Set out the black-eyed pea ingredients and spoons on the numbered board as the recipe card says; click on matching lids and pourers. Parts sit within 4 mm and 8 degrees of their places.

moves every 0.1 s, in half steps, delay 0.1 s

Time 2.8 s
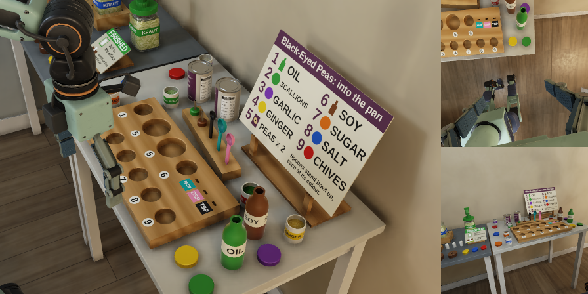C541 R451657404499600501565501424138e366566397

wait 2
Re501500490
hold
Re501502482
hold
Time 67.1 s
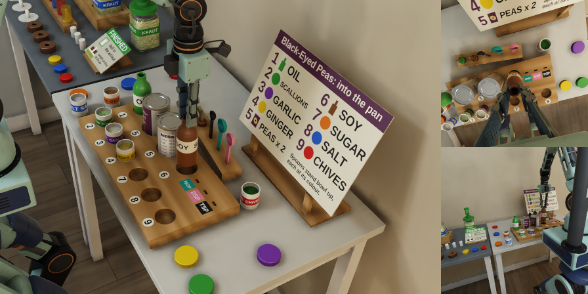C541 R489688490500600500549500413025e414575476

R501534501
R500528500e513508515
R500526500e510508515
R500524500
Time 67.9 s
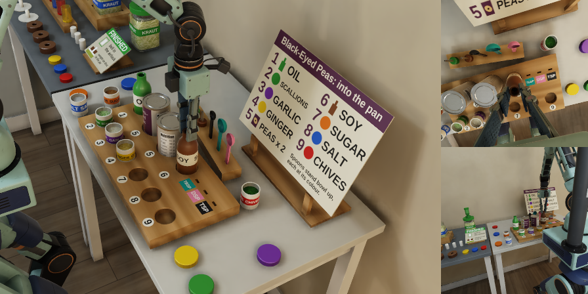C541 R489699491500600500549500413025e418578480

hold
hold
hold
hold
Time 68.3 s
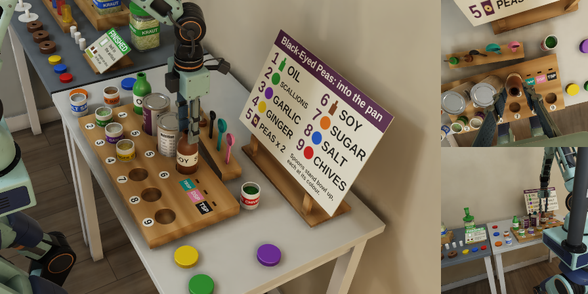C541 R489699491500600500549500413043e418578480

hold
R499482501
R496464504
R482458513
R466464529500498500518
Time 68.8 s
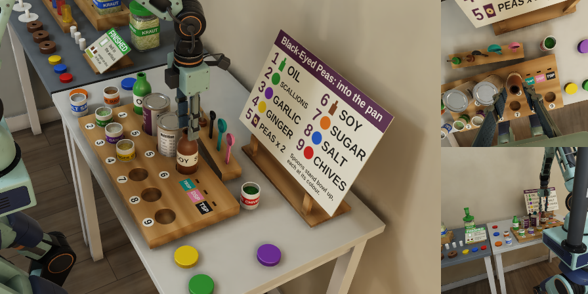C541 R488694491500600500549500413043e414576478

R447478549
R434496562
R426508570
R426512573
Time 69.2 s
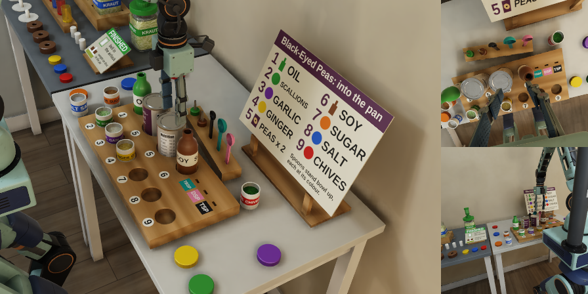C541 R474691505501600500550499413061e405572477

R427514577
R427514580
R429516581
R433516583
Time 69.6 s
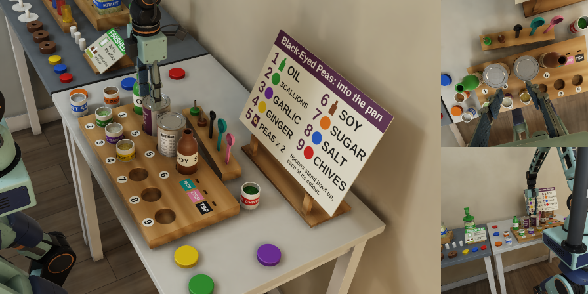C541 R458694522501600499550499413061e400572480

R439518583
R439520586e484514543
R442528583e485518550
R444538583
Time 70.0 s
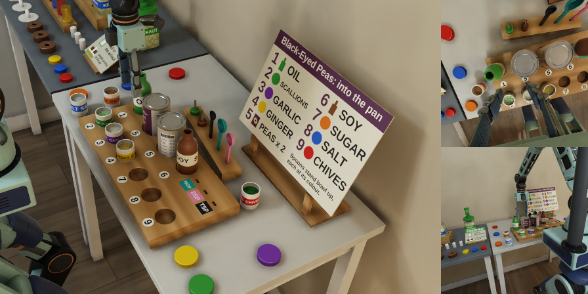C541 R444699540500600499550499413061e397575489

R449544581
R450548583
R456548577
R464542568
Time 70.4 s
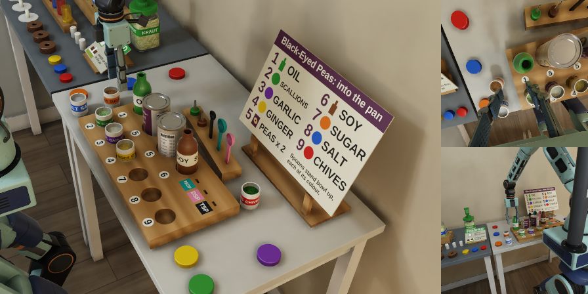C541 R435708556500600499550499413061e396582503

R474530553
R483520534
R490510516
hold
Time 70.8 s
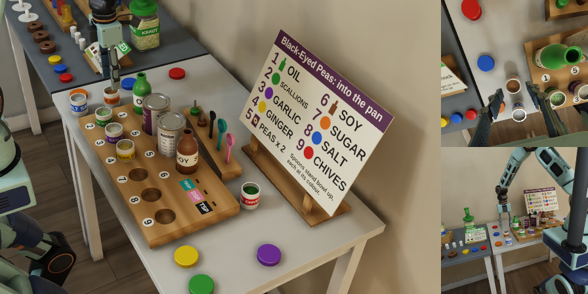C541 R430715566501600499550499413061e395587509

hold
R501498499501500501500
hold
hold
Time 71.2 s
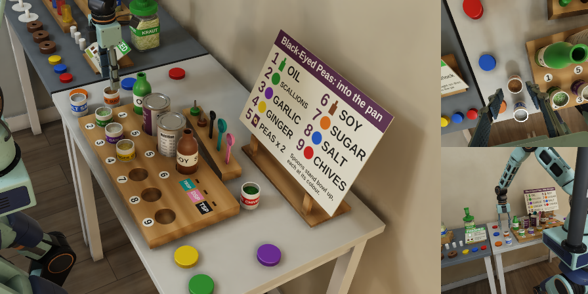C541 R430714566500600500550500413061e395587508

hold
R499520499
R500540497
R500542497
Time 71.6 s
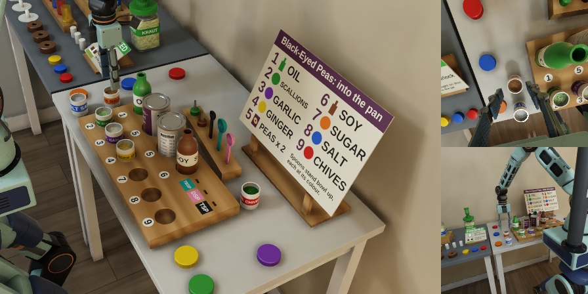C541 R430718565500600500550500413061e396588510

R500530500
R500526500
R500524500500502500481
R500518500
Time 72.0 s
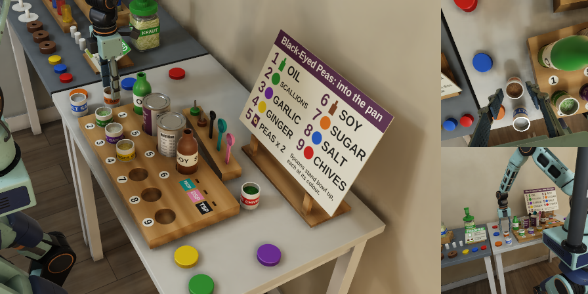C541 R430724565500600500550500413060e397591513

R500512500
hold
hold
R501486496
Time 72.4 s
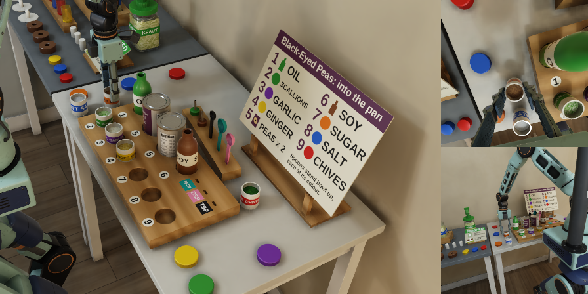C541 R430726565500600500549500413045e397592514

R504464490500500500496
R510438473
R516424452
R525424432
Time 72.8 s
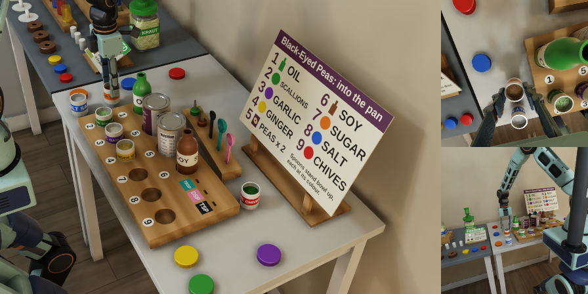C541 R431716561500600500549500413045e396584505

R529436419500498500500
R533458409
R536476401e498470442
R537490396
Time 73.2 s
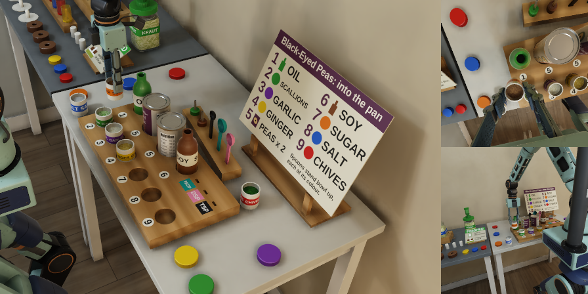C541 R437704543500600501550501413045e396575489

R537498396
R538502395
R538500398
R538500395
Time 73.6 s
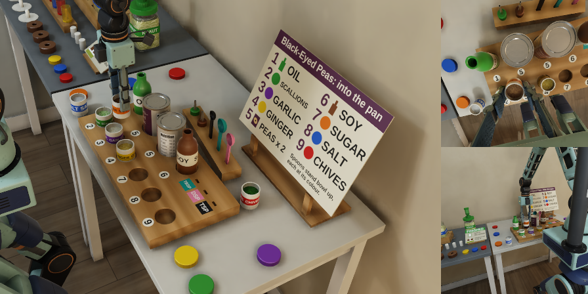C541 R445704520500600501550501413045e398571478

R538500395
R537502396
R537506399
R532520413
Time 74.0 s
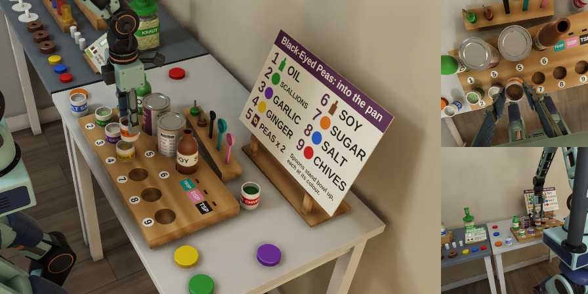C541 R454704497500600501550501413045e400569470

R525534432
R516538455
R511532474
R504518490
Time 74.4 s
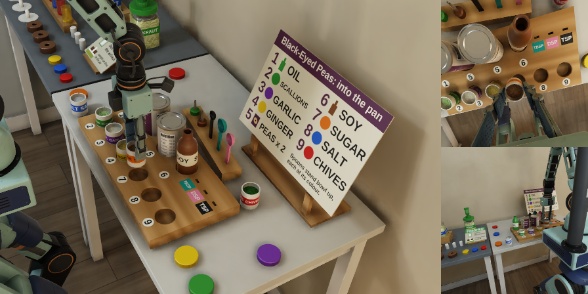C541 R458711484499600501549501413045e406571472

hold
hold
hold
hold
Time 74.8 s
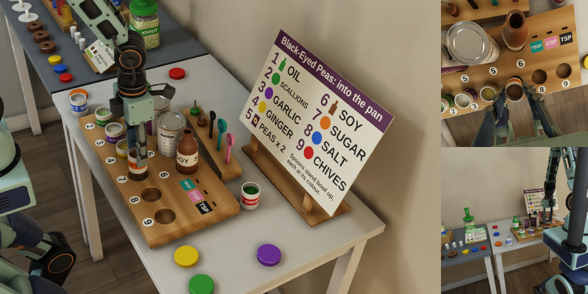C541 R459712483500600500549500413045e407572472

R500514497
R500530494
R500530497
R500520500
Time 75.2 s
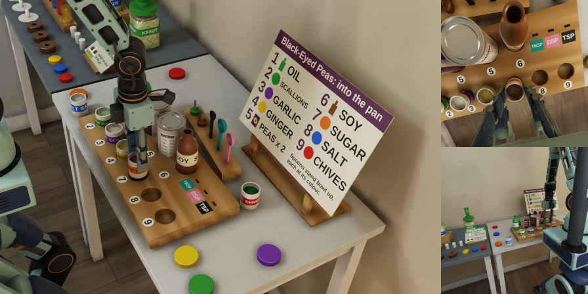C541 R459717482500600500549500413045e411573475

R499518499
R500518500
R501512501
R500506500
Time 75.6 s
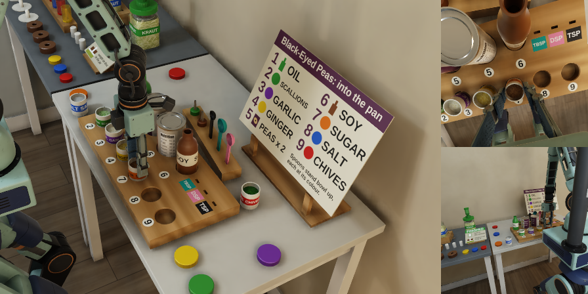C541 R459721482500600500549500413045e413575476

R500504500
R500504500500500500515
hold
hold
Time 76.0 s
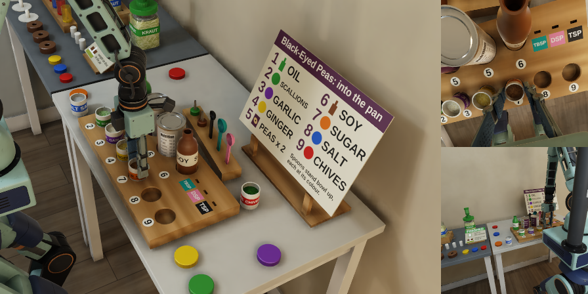C541 R459721482500600500549500413056e414575477

hold
hold
hold
R500480500
R497458503
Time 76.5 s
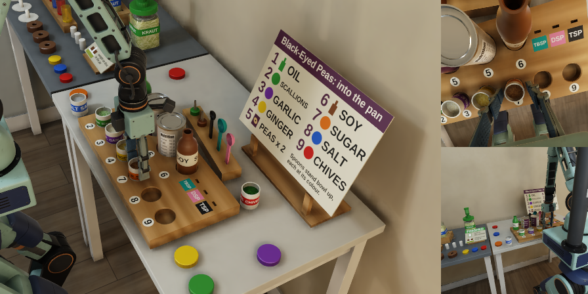C541 R459720482500600500549500413060e413574476

R490448510
R483450523
R468468547
R453488568
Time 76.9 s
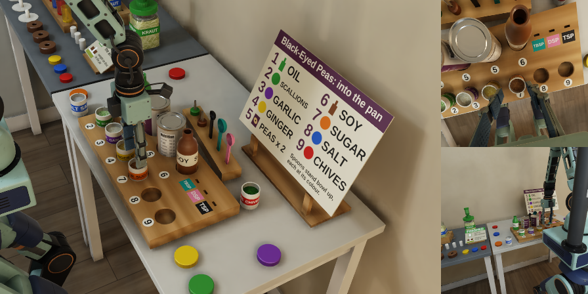C541 R455710488500600500549500413060e403570471

R440500584
R436502591
R436502588
R435502590e473504530
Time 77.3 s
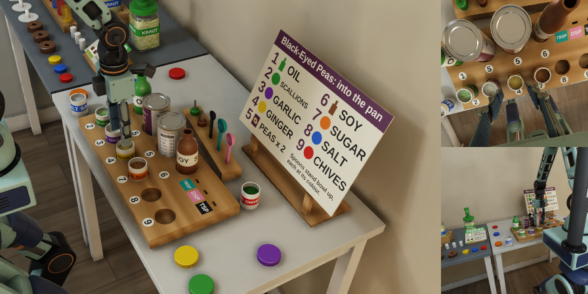C541 R443710505500600500550499413060e397570475

R436502591
R436502591
R436502591
R435502590
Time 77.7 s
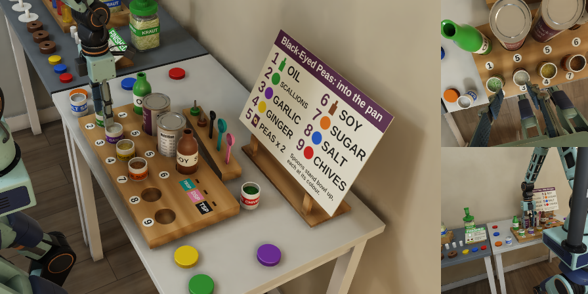C541 R427710527501600499549499413060e392572484

R435504590
R436504591
R443508581
R447514574
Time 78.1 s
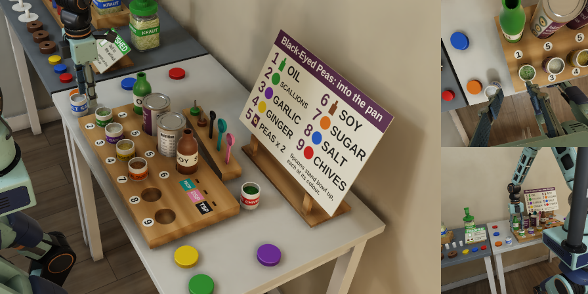C541 R415711544500600499550499413060e387576493

R458516557501502501500
R474512536
R489506517
hold
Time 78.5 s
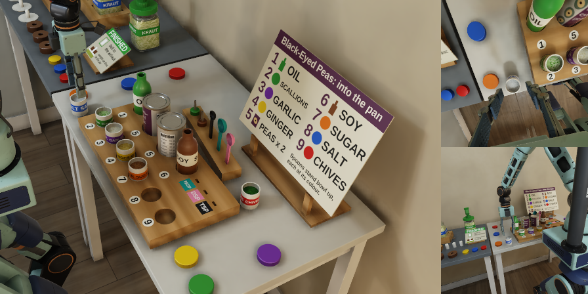C541 R407714555500600499549499413060e385579500

hold
hold
hold
R500520497
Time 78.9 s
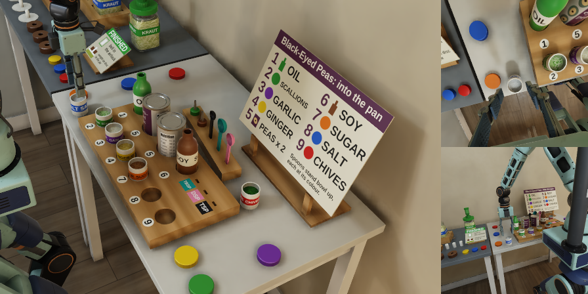C541 R407714555500600500549500413060e385579499

R500538497
R500540500
R500532500
R500526500
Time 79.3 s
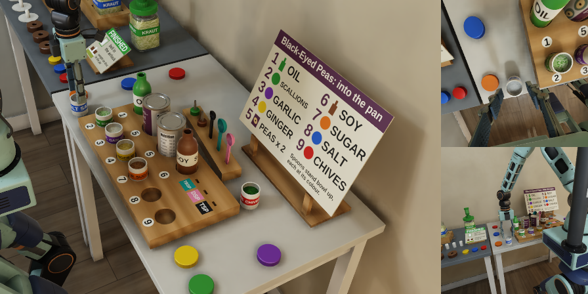C541 R407721555500600500549500413060e386583504

R500524500500500500481
R500518500
R500512500
hold
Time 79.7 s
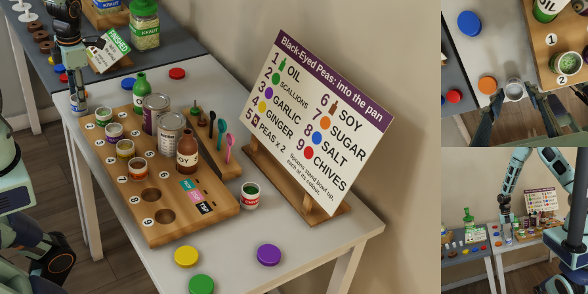C541 R407726554500600499549500413046e387584507

hold
hold
hold
R503486497e493492487
R507464490e493480470
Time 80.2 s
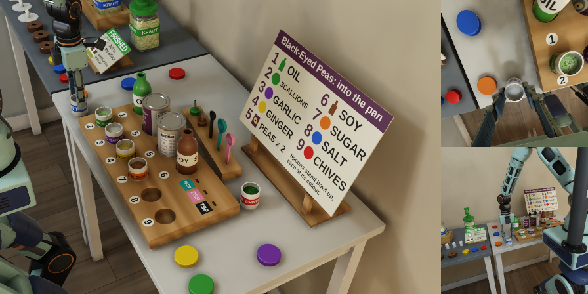C541 R408725554500600500549500413045e386584506

R517440474e497464449
R528428457
R538426444
R544432434
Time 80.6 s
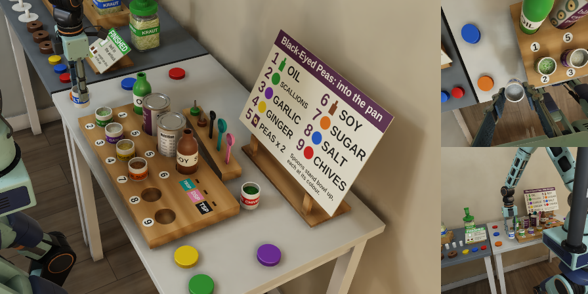C541 R414709544500600501549501413045e387575492

R553452426
R558476417
R561492412499500499500
R561498412
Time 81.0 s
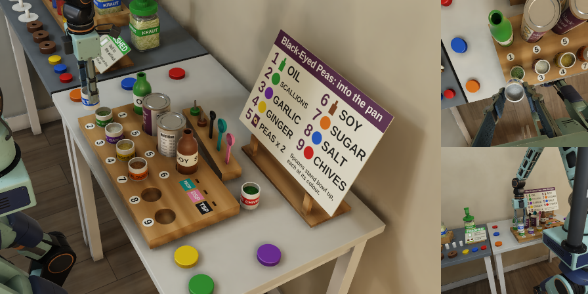C541 R425704528500600500549501413045e390570478

R560500413
R561502412
R561500412
R561500412
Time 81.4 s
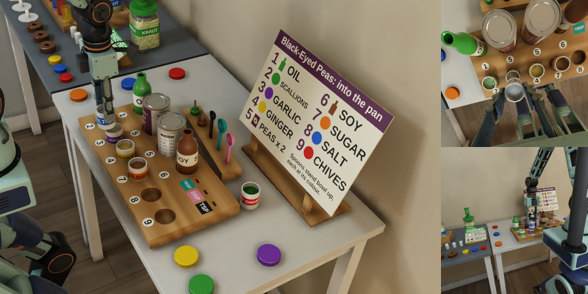C541 R440704506499600501549501413045e393568470

R560500413
R561500412
R561500412
R561500412
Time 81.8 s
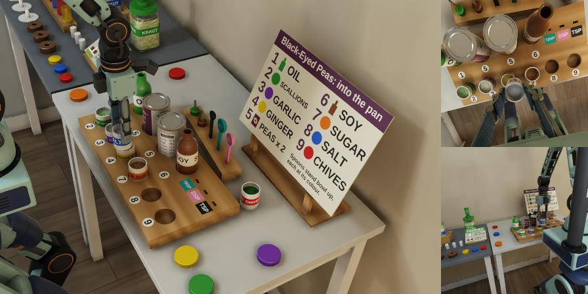C541 R451704489499600501549501413045e397568466

R561502412
R560506413
R551522427
R542536443e554520528
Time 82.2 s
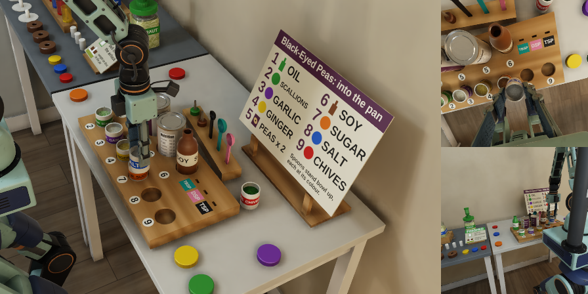C541 R465707470499600501549501413045e405570468

R526538462
R515528479
R506516491
hold
